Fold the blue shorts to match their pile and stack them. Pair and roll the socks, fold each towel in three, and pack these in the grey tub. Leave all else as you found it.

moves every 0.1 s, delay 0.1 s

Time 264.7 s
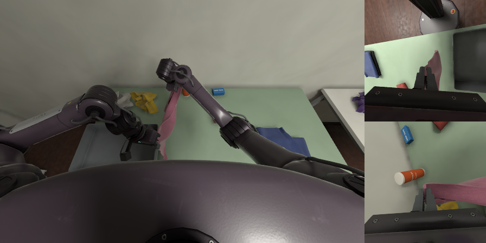C562 R494630377521586546479550416004e547600291 L471631288533594492409534523003e381575271 E500562

hold
hold
hold
hold
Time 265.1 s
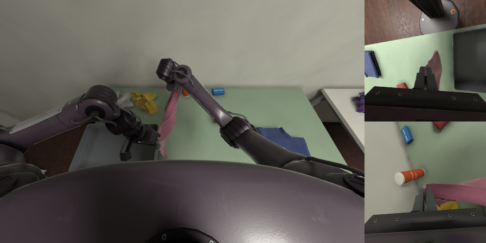C562 R494630377521586546479550416004e547600291 L471631288533594492409534523003e381575271 E500562

hold
hold
hold
hold
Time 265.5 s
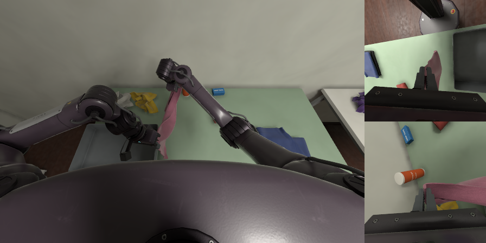C562 R494630377521586546479550416004e547600291 L471631288533594492409534523003e381575271 E500562

hold
hold
hold
hold
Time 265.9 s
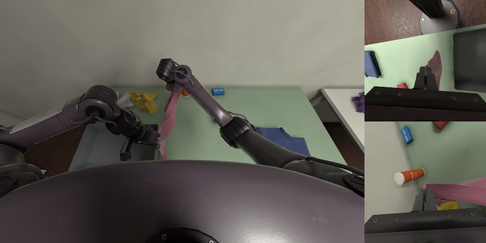C562 R494630377521586546479550416004e547600291 L471631288533594492409534523003e381575271 E500562

hold
hold
hold
hold
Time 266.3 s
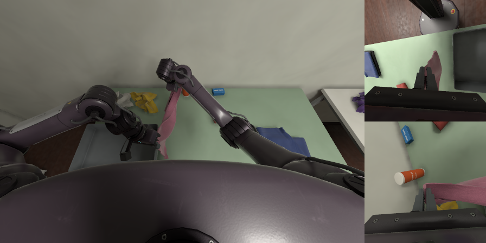C562 R494630377521586546479550416004e547600291 L471631288533594492409534523003e381575271 E500562

hold
hold
hold
hold
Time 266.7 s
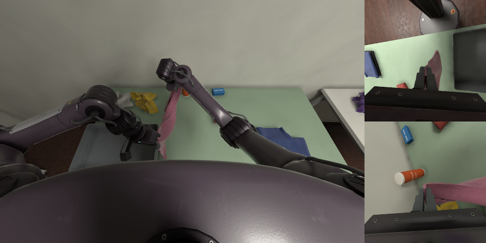C562 R494630377521586546479550416004e547600291 L471631288533594492409534523003e381575271 E500562

hold
hold
hold
hold
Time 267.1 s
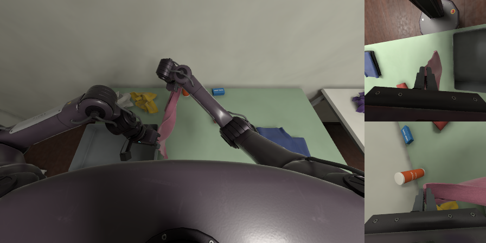C562 R494630377521586546479550416004e547600291 L471631288533594492409534523003e381575271 E500562

hold
hold
hold
hold
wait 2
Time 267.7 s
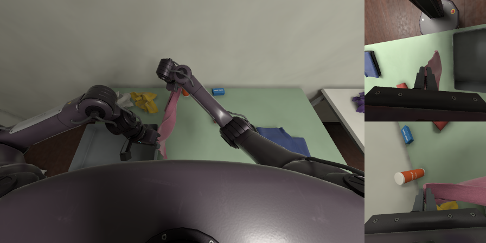C562 R494630377521586546479550416004e547600291 L471631288533594492409534523003e381575271 E500562

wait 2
B502497502
B507489509
B515477518
L505500501 B522466527
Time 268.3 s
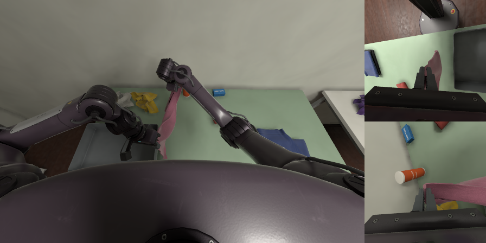C562 R495630378521586546479550416004e549600293 L472631289534594492409535523003e383575273 E500562

B528457533
B531452537
B533450539
B533452539
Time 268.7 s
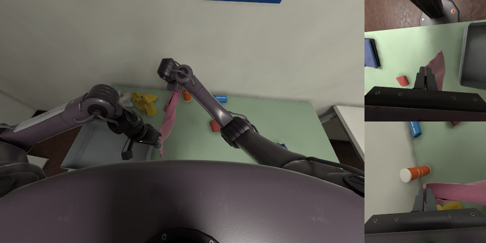C562 R494630377521587546478550416005e546600291 L472631289533594492409534523003e380575272 E500562

B530457536
B524464531
B518472523
B511483513
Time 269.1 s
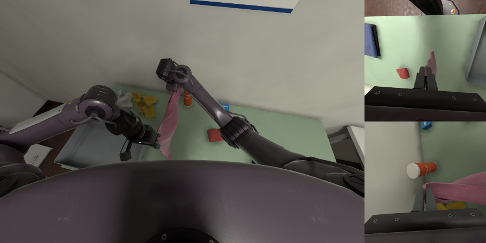C562 R494630376521587546478550416005e545600290 L471631287533594491409534523003e379575270 E500562

hold
hold
hold
hold
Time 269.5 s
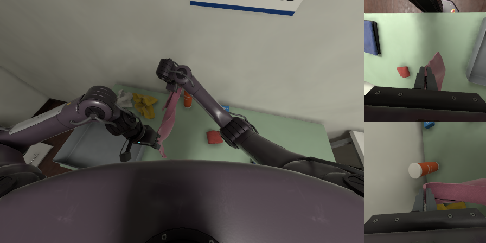C562 R494630377521586546479550416005e547600291 L471631288533594492409534523003e381575271 E500562

hold
hold
hold
hold
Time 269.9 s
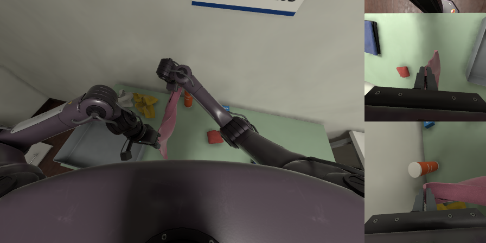C562 R494630377521586546478550416005e546600291 L472632288533594491409534523003e381575271 E500562

hold
hold
R501499498
hold
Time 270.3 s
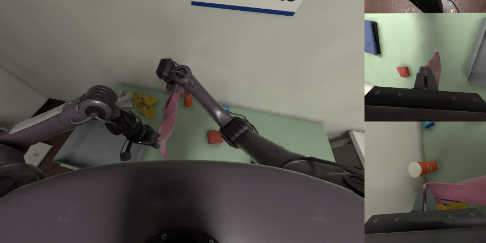C562 R494630377521586546479550416005e547600291 L471631288534594492409535523003e381575271 E500562

hold
hold
hold
hold
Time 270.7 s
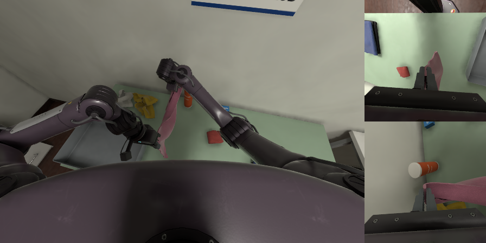C562 R494630377521586546478550416005e547600291 L471631288533594492409534523003e381575271 E500562

hold
hold
hold
hold
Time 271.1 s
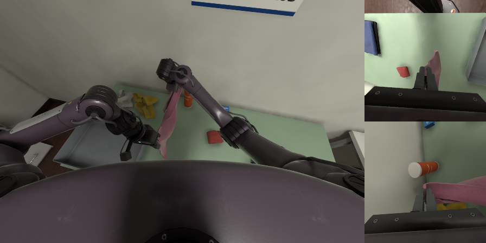C562 R494630377521586546478550416005e547600291 L471631288533594492409534523003e381575271 E500562

hold
hold
hold
hold
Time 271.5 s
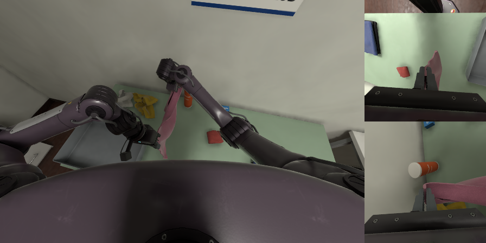C562 R494630377521586546478550416005e547600291 L471631288533594492409534523003e381575271 E500562

R501499499
hold
hold
hold
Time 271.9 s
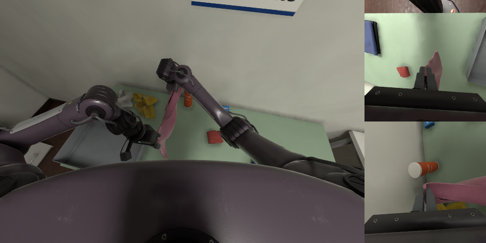C562 R494630377521586546478550416005e547600291 L471631288533594492409534523003e381575271 E500562

hold
hold
hold
hold
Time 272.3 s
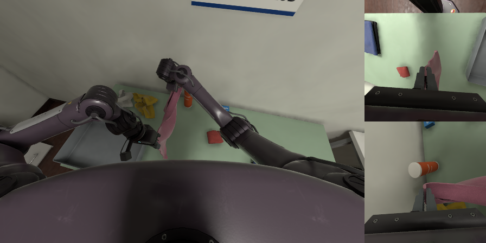C562 R494630377521586546478550416005e547600291 L471631288533594492409534523003e381575271 E500562

hold
hold
hold
hold
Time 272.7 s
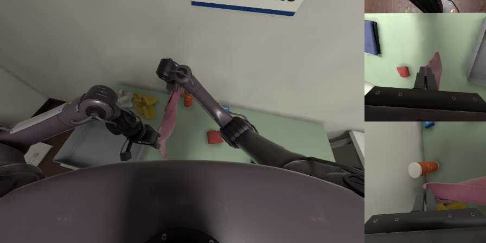C562 R494630377521586546478550416005e547600291 L471631288533594492409534523003e381575271 E500562

hold
hold
hold
hold
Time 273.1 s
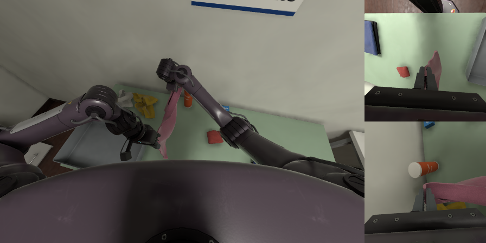C562 R494630377521586546478550416005e547600291 L471631288533594492409534523003e381575271 E500562

hold
hold
hold
hold
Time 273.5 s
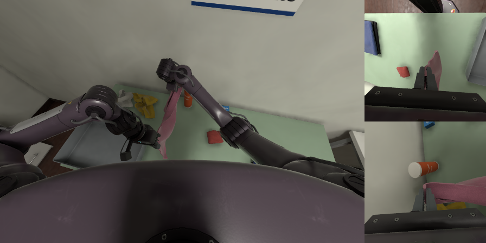C562 R494630377521586546478550416005e547600291 L471631288533594492409534523003e381575271 E500562

hold
hold
hold
hold
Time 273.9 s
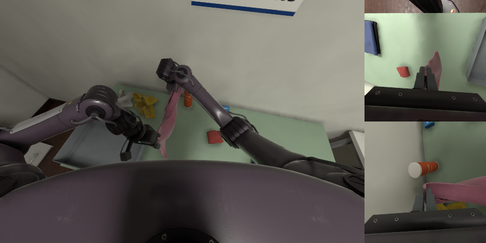C562 R494630377521586546478550416005e547600291 L471631288533594492409534523003e381575271 E500562

hold
hold
hold
hold
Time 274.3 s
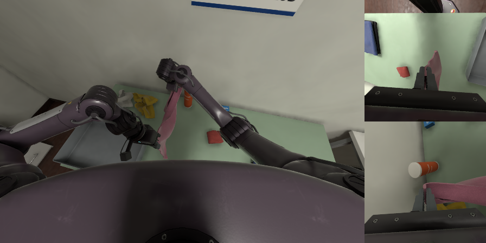C562 R494630377521586546478550416005e547600291 L471631288533594492409534523003e381575271 E500562

hold
hold
hold
hold
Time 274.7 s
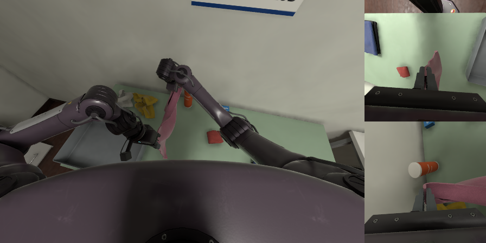C562 R494630377521586546478550416005e547600291 L471631288533594492409534523003e381575271 E500562

hold
hold
R488501500 L487501501e489485489
R474504502 L473504502e478470477
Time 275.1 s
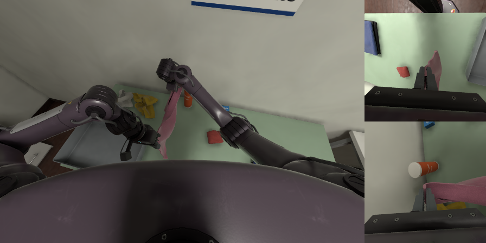C562 R492631377521586546478550416005e545599292 L469632288533594491409534523003e378573269 E500562

R467509502 L466510502500500500500e477469471
R470514500 L468516501500501500500
R486521497499500501500 L485521498501501502500
R505527494497500502500 L504527495502500505500
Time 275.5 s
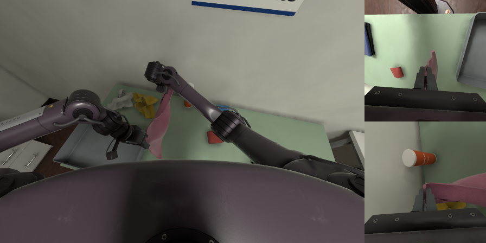C562 R481637378521587545478549416005e539594294 L458639289533594491409534524003e374564260 E500562

R520532492494500502500 L519532493502500508500
R527534491493500502500 L526534492502500509500
R527534491495500502500 L527533491502499507500
R525532491496500501500 L525531490502499506500
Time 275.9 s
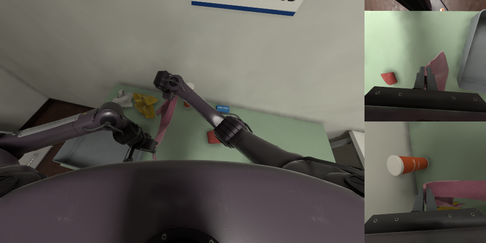C562 R490652375519591538477541412005e542600290 L466653286522597494406523525003e381578269 E500562

R525530490497500500500 L524530489502500505500
R527529491498500500500 L526529490502500504500
R529529491498500501500 L528529490501500504500
R530529492497500501500 L529528491501500504500e532523514
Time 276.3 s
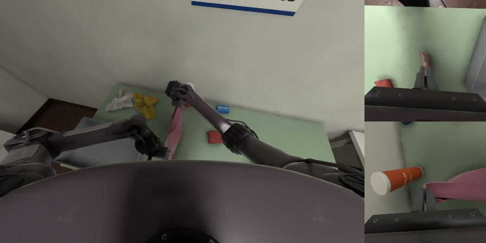C562 R501666371518592534476538411005e551605286 L478667282515599496404516525003e395591276 E500562

R530529492 L529528491501500503500e531520511
R529529492498500501500 L528528492501500503500
R528529491497500501500 L527528492501500503500
R528529491496500502500 L526528492502500504500
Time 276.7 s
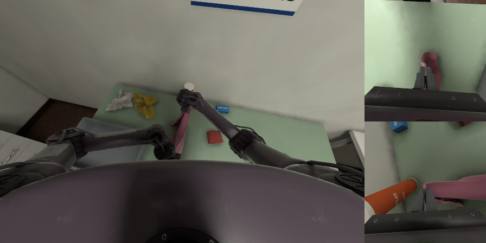C562 R513679368517594531476534409005e557608281 L489680279510599497404511525003e408600279 E500562

R528530491496499503500 L526528492502500504500
R528530492496499503500 L526528492501500503500e532517496
R528529492496499503500 L526528492501500503500
R526529492495499504500 L525528493501500503500
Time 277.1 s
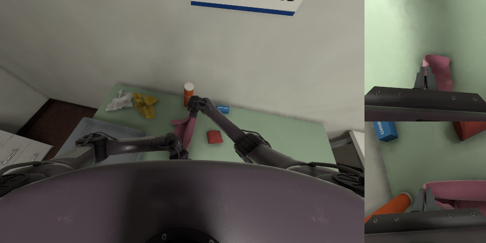C562 R525692365513596525476528407005e562610279 L501693276505600498403505526003e423608278 E500562

R527530492495500505500 L525527493501500503500
R525528492495500505500 L524526493501500503500
R520521493496499504500 L519520494501500502500
R513513495497499503500 L512513496501500501500
